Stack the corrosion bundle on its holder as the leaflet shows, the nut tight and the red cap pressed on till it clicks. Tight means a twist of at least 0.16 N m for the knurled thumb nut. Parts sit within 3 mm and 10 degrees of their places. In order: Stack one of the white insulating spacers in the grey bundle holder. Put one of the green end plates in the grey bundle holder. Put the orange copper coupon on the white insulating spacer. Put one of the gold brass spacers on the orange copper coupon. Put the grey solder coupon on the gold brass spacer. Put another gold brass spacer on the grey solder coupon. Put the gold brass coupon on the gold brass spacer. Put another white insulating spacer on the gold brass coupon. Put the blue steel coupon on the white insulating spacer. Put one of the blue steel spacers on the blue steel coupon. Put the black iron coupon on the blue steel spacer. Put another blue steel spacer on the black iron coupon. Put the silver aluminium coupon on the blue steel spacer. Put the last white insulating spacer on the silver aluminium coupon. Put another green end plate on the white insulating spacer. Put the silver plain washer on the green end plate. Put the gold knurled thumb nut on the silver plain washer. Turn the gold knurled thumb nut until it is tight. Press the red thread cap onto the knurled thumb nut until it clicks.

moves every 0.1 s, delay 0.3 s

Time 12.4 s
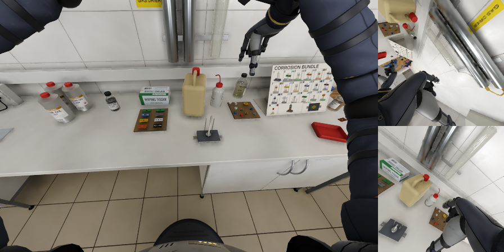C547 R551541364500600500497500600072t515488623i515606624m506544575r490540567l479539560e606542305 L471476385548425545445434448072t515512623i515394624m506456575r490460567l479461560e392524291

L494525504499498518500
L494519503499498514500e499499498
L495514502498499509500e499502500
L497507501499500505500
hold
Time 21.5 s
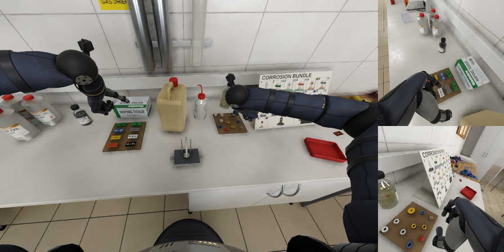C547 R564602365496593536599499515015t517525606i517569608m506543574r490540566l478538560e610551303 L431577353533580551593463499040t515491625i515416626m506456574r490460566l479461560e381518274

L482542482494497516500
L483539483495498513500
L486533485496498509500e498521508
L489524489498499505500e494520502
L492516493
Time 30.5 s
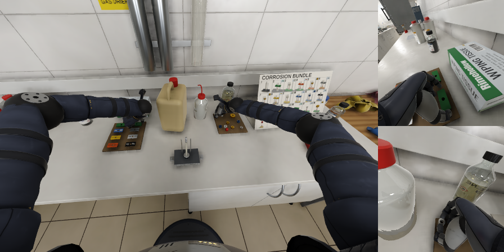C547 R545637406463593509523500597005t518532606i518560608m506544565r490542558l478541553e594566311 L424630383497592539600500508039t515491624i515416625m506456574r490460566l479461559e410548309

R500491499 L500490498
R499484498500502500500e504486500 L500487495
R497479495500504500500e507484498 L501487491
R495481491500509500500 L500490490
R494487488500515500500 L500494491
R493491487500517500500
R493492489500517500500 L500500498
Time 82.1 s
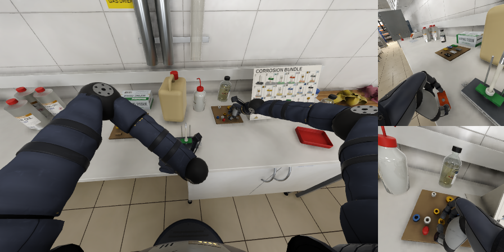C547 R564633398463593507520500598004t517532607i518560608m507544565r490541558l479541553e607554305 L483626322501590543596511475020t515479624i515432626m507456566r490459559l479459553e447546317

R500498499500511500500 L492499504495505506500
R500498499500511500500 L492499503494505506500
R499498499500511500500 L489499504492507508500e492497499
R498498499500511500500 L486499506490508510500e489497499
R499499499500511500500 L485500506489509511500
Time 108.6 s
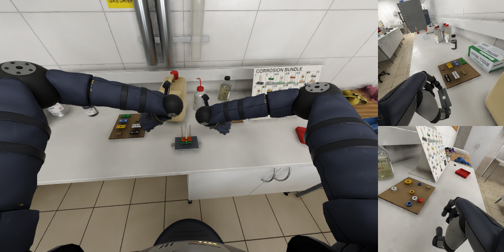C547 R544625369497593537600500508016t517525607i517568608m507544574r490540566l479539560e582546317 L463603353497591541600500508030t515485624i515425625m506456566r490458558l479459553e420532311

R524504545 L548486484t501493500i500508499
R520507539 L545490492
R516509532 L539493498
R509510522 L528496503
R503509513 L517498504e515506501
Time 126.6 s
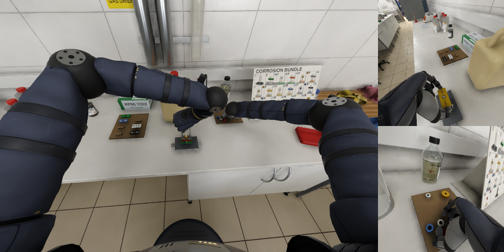C547 R555636399472593526569500573016t517525606i517569608m507544574r490540566l478539559e595554312 L499597347509591541599486508030t516485624i515424625m506456566r490458558l478459553e447528314

Ri500495500 L500515499500500501500
Rt500501500i501495500 L501518500500500503500
Rt500502500i501495500 L502523500500500506500t502494499i500507499e512523504
Rt500503500i501495500 L502526500500500509500e514535505
Rt500500499i500499499 L501524500499500508500e510536504
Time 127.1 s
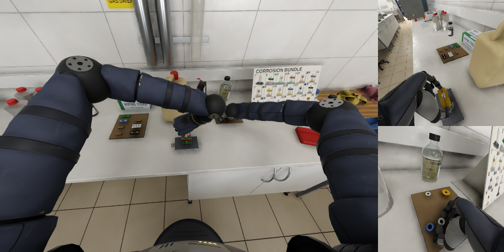C547 R556638399472593526569500573008t518530606i518563608m507544574r490540566l478539559e595555312 L498604347509591541599487508030t516485624i515424625m506456566r490458558l478459553e448532315

Rt500502498i500498498m500500497r500500497l501501498 L501519500499500505500t500493500e507528502
L501512500e502520501
Rt500504499i500496499m500500497r500500497l501500497 L500507500501500501500t499495500i500505500e500514501
Rm500500497r500500497l500500498 Lt500498500i500502500
Rm500500497l500500498 L500501499t500501500i500499500
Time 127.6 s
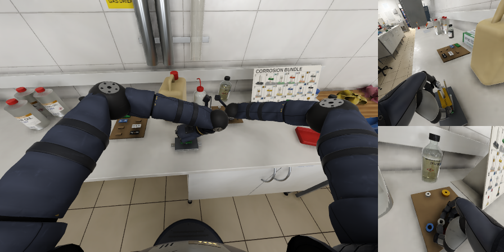C547 R556637399472593526569500573006t518531606i518559608m507544573r490540565l479539559e595555312 L499616347497592540600499508030t517485624i515424625m506456566r490458558l478459553e454547317

Ri501495498m500500497r500500497l500500498 Lt501502500i501498500
Lt500504500i500497500
Rm500500498r500501498l500501498 Lt500505500i500496500
Lt500503500i500496500m500500502r500500502l500500502
Lt499501500i500497500m500500505r500500503l500501504
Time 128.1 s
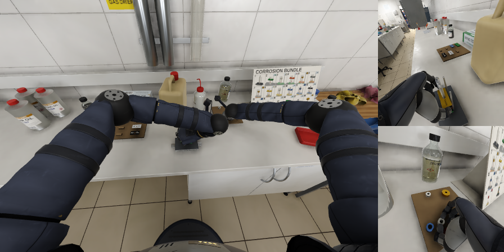C547 R555638399472593526569500573004t518532606i518560608m507544568r490540561l479539555e595555312 L499619347497591541600500508032t517486624i515422625m506456566r490458558l478459553e454551317

Lm500500506r500500504l500501503
Lm500500505r500500503
Lm500500503l500500502
Lm500500502r500500502
Lr500500502
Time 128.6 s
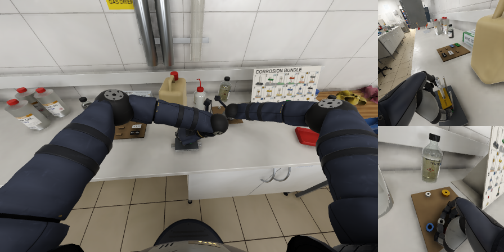C547 R556638399472593526569500573004t518532606i518560609m507544566r490541559l478540553e595555312 L499619347497591541600500508038t516490624i515417625m506456571r490458561l478459556e454551317

L500500499t499500500
R500496500 L500499492r500501501l501501501e497505501
R499490499 L499498484e494509501
R495481494500501500500e504488499 L492497480r500501501e489499501
R490473487500504500500 L481496479l501501501
R482467478500507500500 L464498483e477466499
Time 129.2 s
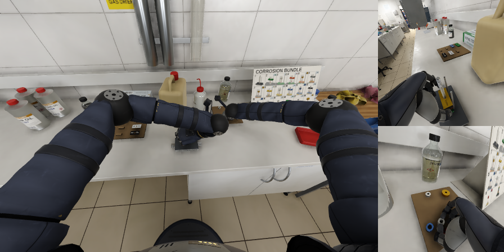C547 R556637399472593526569500573004t518532606i518560609m507544566r490541559l478540553e595554312 L499618346497591541600500508038t515490624i515417625m506456574r490459565l478460558e453551317

R475467470499510499500 L451502490e468462497
R471467467499513499500 L445501498e457477495
R469469465499514500500 L444502503499500500500e450488492
R468470464500515500500 L444502509
R468472463500516500500 L446502513
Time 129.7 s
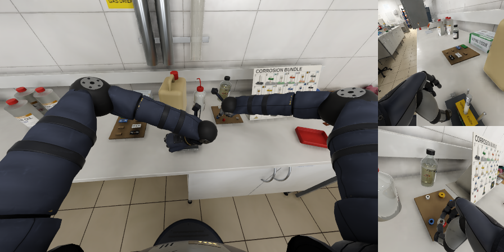C547 R549622390475593528576500565004t518532606i518560609m507544566r490541559l478540553e596545311 L485617337497591542600500508038t515490624i515417625m506456574r490460566l479461560e442542317

R468473462499517500500e470482509 L447502517
R467474463499517500500 L449502521
R464476463499516500500 L451502525e462502483
R462479463499515500500e456482506 L452502528
R460482464499515499500e452482504 L453502531
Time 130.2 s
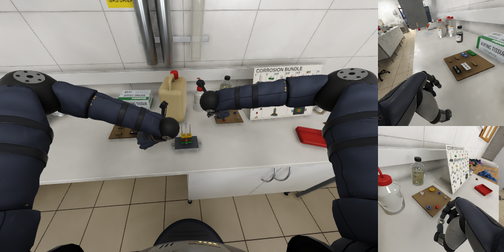C547 R531605369485592535592500538004t518532606i518560609m507544566r490541559l478540553e582534315 L452618344497591541600500508038t515490624i515417625m506456574r490460566l479461560e412536308

R459486466499513499500e450484501 L455501533
R461493472499510500500e452487499 L457502535e482509489
R465499478500508500500e457490497 L459502536e484514490
R473503486e469497497 L459504537
R483504492e483506500 L460505537
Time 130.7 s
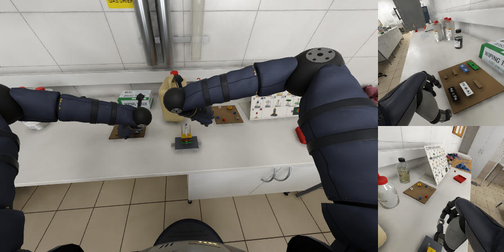C547 R513595351494593537599500515004t518532606i518560609m507544566r490541559l478540553e563527317 L429619358497591540600500508038t515490624i515417625m506456574r490460566l479461560e400538302

R492503497499500501500t501501499i501495497r500501499e494508502 L465507533
R499501499 L473509528
L483511520
L491510512
L498506505
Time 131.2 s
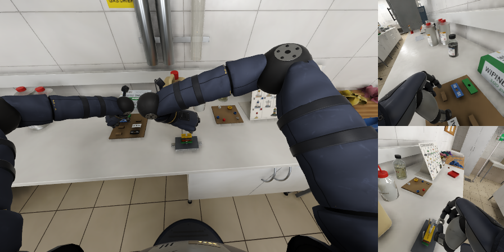C547 R500596344497593537600500508004t518532606i518560609m507544566r490541558l478540553e549527316 L407622377497591540600500508038t515490624i515417625m506456574r490460566l479461560e396544299

hold
hold
hold
hold
L500500500
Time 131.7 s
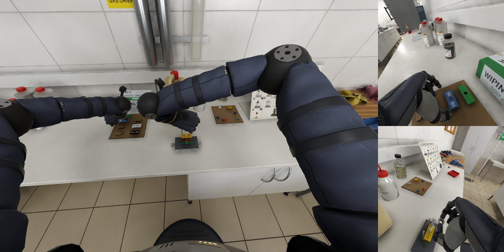C547 R500596344497593537600501508004t519532607i518559608m507544566r490542558l478540553e550527316 L401626383497591541600500508038t515490624i515417625m506456574r490460566l479461560e397547301

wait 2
R498500505e499504501 L500502505
R497500509e498510503 L500506509
R497501510e499510503 L500509510
R498502508e499508502 L500509508
R499502504e498508502 L500508505
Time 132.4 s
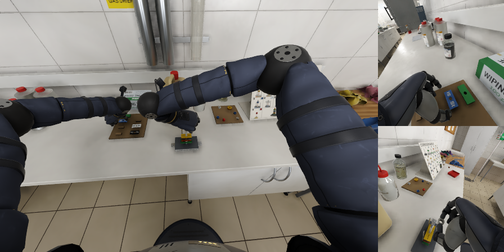C547 R500596345497593537600500508004t519532607i518559608m507544566r490542558l478540553e549527317 L401626384497591541600500508038t515490624i515417625m506456574r490460566l479461560e398548302

R500502501 L500507503
R500503501 L500505501
R500505501e499508502 L500504500t500496500i500504500
R500505500e499509502 L500502500t500495500i500505500
R500506500 Li500505500
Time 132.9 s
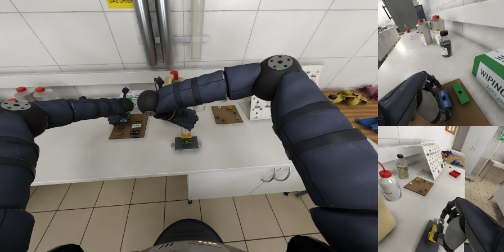C547 R499597348497593537600500508004t519532607i518559608m507544566r490542558l478540553e549532318 L401631388497591541600500508038t515490624i515417625m506456574r490460566l479461560e402551304

R500508499t499502499 Lt500496500i500505500
R500511499 Lt500496500i500505500
R500517500e499517503 Lt500499500i500502500
R500523500e500525504 Lt501495499i501505499m500500498r500500499l500499498
R501528500e500527503 Lt501494499i501506499m500500497r500500497l500500497
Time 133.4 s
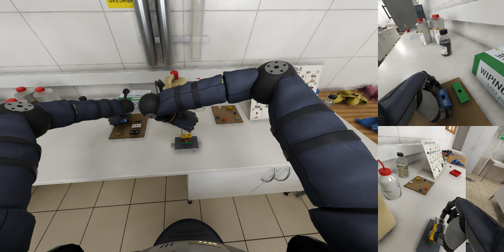C547 R499600349497593537600500508004t519532607i518559608m507544566r490542558l478540553e549535318 L401632388497591541600500508031t515486624i515423625m506456574r490460566l479461560e402552304

R501529500e499526502 Lt501492499i501507499m500500497
R500524499e500526502 Lm500500497r500500497l501500497
R500518499e498518501 Lm500500497r500500497
R501513500e497512500 Lm500500497l501499498
R500508500t500501499i501496498e497508500 Lm500500497r500499497l500499498
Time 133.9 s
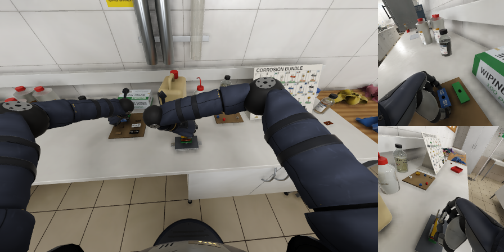C547 R499612349497593537600500508004t518532607i518560608m507544566r490542558l478540553e549546320 L401631388497591541600500508030t515485624i515424625m506456571r490460563l479461557e402551304

R500503500500500500500t500501500i500499500e498502500
R500501499t500499500i500501500
Rt500497501i500502500
Rt500496500i500503500
Rt500495501i499504500 L500500500
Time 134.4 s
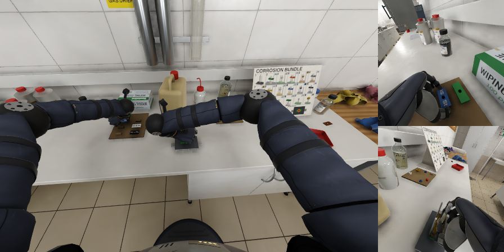C547 R499619349497593537600500508005t518532607i518560608m507544566r490542558l478540553e549553320 L401632388497591541600500508030t515485624i515424625m507456567r490459559l479460554e402552304

Rt499496500i499507499m500500504r500500502l500499502
Rt499498499m500500506l500499504
Rm499500506r500497504
Rm499500504r500497504l500500503
Rl501500502
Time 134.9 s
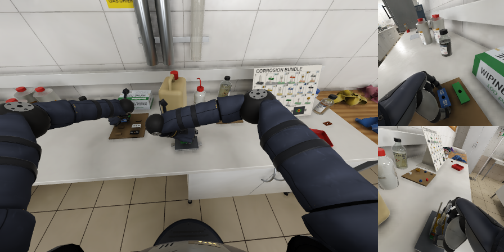C547 R499619349497593537600500508013t518526608i518566608m507544567r490542558l478540553e549553320 L401632388497591541600500508030t515485624i515424625m507456566r490459559l479460553e402552304

Rr500500502l501500502
Rm500500501
Rr500501501l500500501
Rr500501501
R501500499r500501501 L500499500
R501499492r500500501 L500496500
R503497485r500500501 L501491499
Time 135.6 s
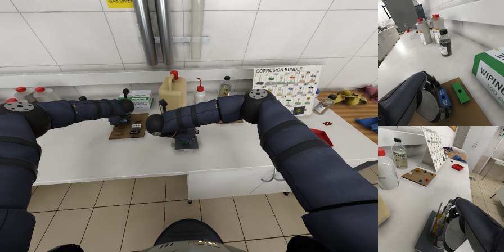C547 R499619349497593537600500508016t517525606i517569607m506544574r490540565l479539559e549553320 L401632388497591541600500508030t515485624i515424625m507456566r490459559l479460553e402552304

R510497482 L506484495
R519498483 L513479490
R533500491 L524477483
R545502501e529466499 L533478476499500500500
R550504509 L538480473
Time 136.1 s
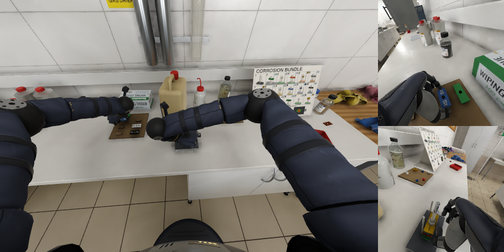C547 R502619342497593537600500508016t517525606i517569607m506544574r490540566l478539559e551552320 L403627387497591541600500508030t515485624i515424625m507456566r490459559l479460553e401550304

R551503515 L540483471
R549505520 L541485470
R547504526 L542486471
R545504530 L541488471
R542503533 L541488470
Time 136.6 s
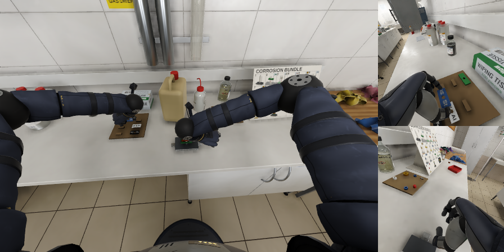C547 R529621347497593537600501508016t517525606i517569607m506544574r490540566l478539559e574542319 L424616371497591541600500508030t515485624i515424625m507456566r490459559l479460553e400540302

R539503536e526505492 L541488470e519491509
R537503538 L542488471
R536504540 L544488472
R534503542 L545488474e532483511
R532503543 L545488476e536488512
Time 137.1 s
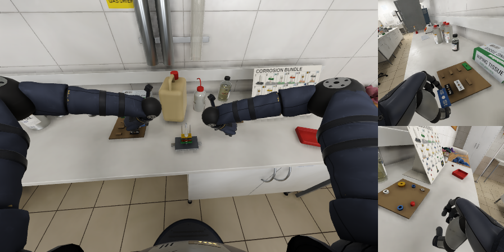C547 R551623366497593537600500508016t517525606i517569607m506544574r490540566l478539559e590543314 L446609355497591541600500508030t515485624i515424625m507456566r490459559l479460553e408536306

R531504543 L546487478
R530506543 L547487481
R528507543 L548486486
R524509538 L549486490
R519510532 L548486495
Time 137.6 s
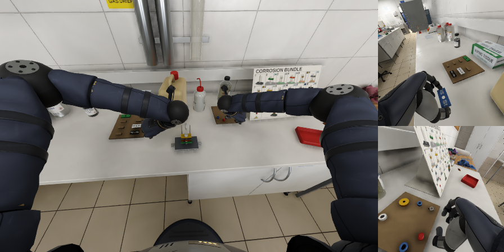C547 R568625387497593537600500507016t517525606i517569607m506544574r490540566l478539559e592546314 L468603344497591540600500508030t515485624i515424625m507456566r490459559l479460553e422532311

R511511522 L542487500
R504510513 L535489503
R500506505 L525492504
L515495504e513506501
R499500500 L507497502
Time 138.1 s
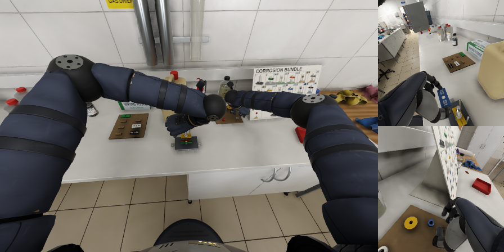C547 R578630404497593537600500508016t517525606i517569607m506544574r490540566l478539559e585554316 L492596341496592540600500508030t515485624i515424625m507456566r490459559l479460553e444531315

hold
hold
hold
hold
hold
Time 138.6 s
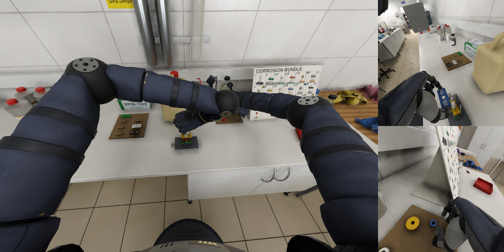C547 R578631405497593537600500508016t517525606i517569607m506544574r490540566l478539559e584556317 L499594342497592540600500508030t515485624i515424625m507456566r490459559l479460553e451532315

hold
L499500506501500497500e497495499
L499501512501500494500e494488497
L499501513501499493500e493488497
L499501510501499493500e492492498
L499501506500500494500e492493498
L499501503500500495500e494494498
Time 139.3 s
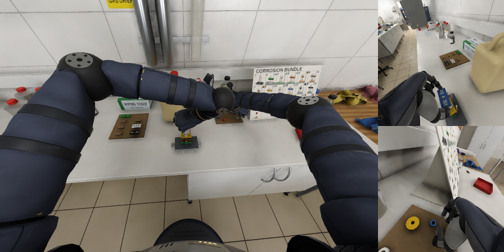C547 R578631405497593537600500508016t517525606i517569607m506544574r490540566l478539559e584556317 L499594345502591541599494508030t515485624i515424625m507456566r490459559l479460553e450529314

Le497496499
hold
hold
hold
hold
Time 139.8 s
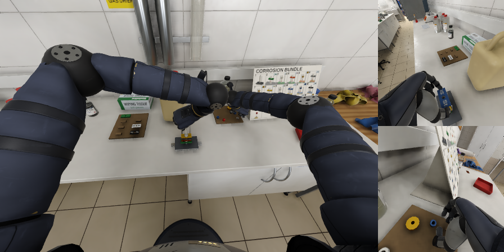C547 R578631405497593537600500508016t517525606i517569607m506544574r490540566l478539559e584556317 L499595348509590542599486509030t515485624i515424625m507456566r490459559l479460553e447526313

R500501505 L500501499
R499503510
R498507511 L499503499
R498508509 L499504500
R499509504 L500505500
R500509501 L500505500
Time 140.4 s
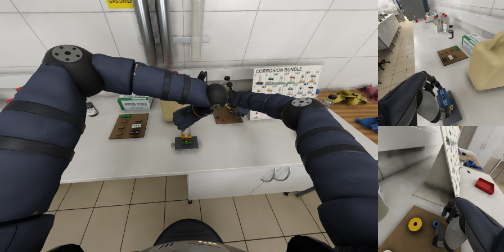C547 R578632407497593537600500508016t517525606i517569607m506544574r490540566l478539559e581557317 L499595348509590542599486509030t515485624i515424625m507456566r490459559l479460553e447526313

R500508500 L500507499
R500506500t500504500i500496500 L500509499
Rt500505500i500495500 L500512500
Ri500495500 L499513500
Ri500495500 L500514500500500501500
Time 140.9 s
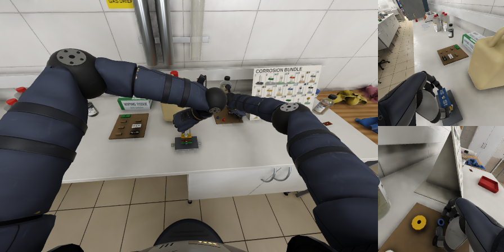C547 R578637409497593537600500508015t517526606i517569607m506544574r490540566l478539559e576562318 L498599348509590542599486509030t515485624i515424625m507456566r490459559l479460553e447528314

Ri500495500 L501515500500501502500
Rt501502500i501495500 L501518500500501505500e510516503
R500500499t500503500i500499500 L501520500499500508500e513524504
Rt500500499i500498499 L502518500499499508500e512524503
Rt500501498i500497498m500500497r500500497l501500498 L502514500500500506500e510520502
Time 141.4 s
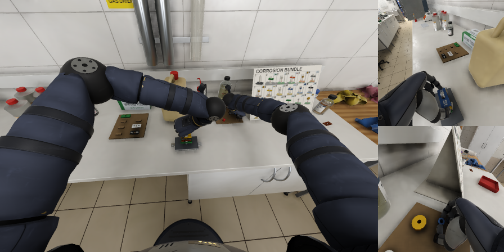C547 R578637409497593537600500508007t517530607i518562608m506543574r490540566l478539559e576563318 L498606348507591542599488508030t515485624i515424625m507456566r490459559l479460553e449532315

R500500500 L501510500e504514501
R500499500500499500500t501503499i501496499m500500497r500500497l501500497 L500506500500500502500t500495500i500505500m500500499r500499499l500499499e502511501
Rm500500497r500500497 Lt500499500i500502500l500499500
R500500500m500500497r500500497l500500498 Lt500501500i500499500m500500501r500501500l500500501
Rt499503499m500500497l500500498 Lt500502500i500498500m500500501r500501501l500501501
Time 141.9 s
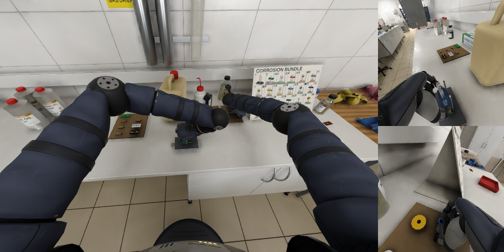C547 R578637409497593537600500508006t518531606i518561608m506543571r490540563l479539557e577562318 L499614348498591541600499508030t515485624i515424625m507456566r490459559l479460553e454542316

Rt499502499i500496498m500500497r500501498l500501498 Lt500503500i500497500
Lt500504500i500496500
Lt500503500i500495500m500500503r500500502l500500502
Rm500501499r499501499l500501499 Lm500500505r500501503l501501504
Lm500500506r500502503l501501504
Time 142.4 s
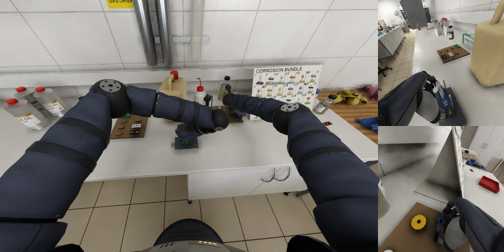C547 R578637409497593537600500508005t518532606i518560608m506544567r491540560l479540554e577562318 L499615348497591541600500509034t515488624i515421625m507456567r490459559l478460554e455544317

Lr500501503
Ll500500502
Lm500500501
Lr500499502
hold
hold
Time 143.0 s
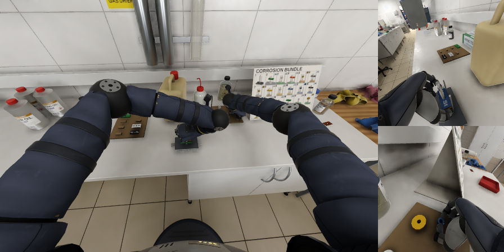C547 R578637409497593537600500508005t518532606i518560608m506544565r490541559l478541553e577562318 L499615348497591541600500509039t515490624i515417625m507456573r490461564l479461559e455544317

R500496500 L500499492e497507501
R499490499 L499498483e493514502
R494481495 L492498478
R487475490 L483499477e484493500
R478471482 L467502481e476477499
R471468475 L454503488e467472497
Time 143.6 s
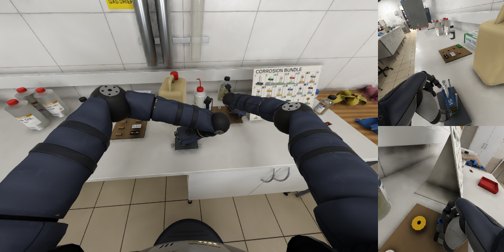C547 R578636408497593537600500508005t518532606i518560608m506544565r490541559l478541553e577562318 L498615343497591540600500509039t515490624i515417625m506456574r490460566l479461559e453549317

R466468472 L447504495e459479495
R463473470 L444507500
R463473471 L445506506
R463475470 L446506509
R463476468500501500500 L447506512
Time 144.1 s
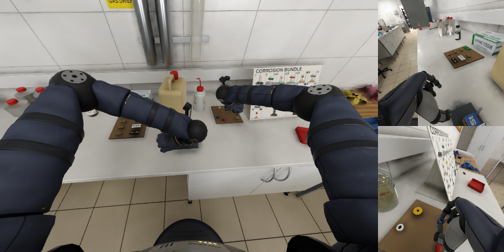C547 R563619397497593538600500509005t518532606i518560608m506545565r490541559l478541553e584547317 L477616336497591541600500508039t515490624i515417625m506456574r490460566l479461559e438538316

R462476468e487481501 L447506514
R461478468 L447506515e458503481
R460480468 L448506517
R460482468 L448506518
R460483468 L450506518e467505478
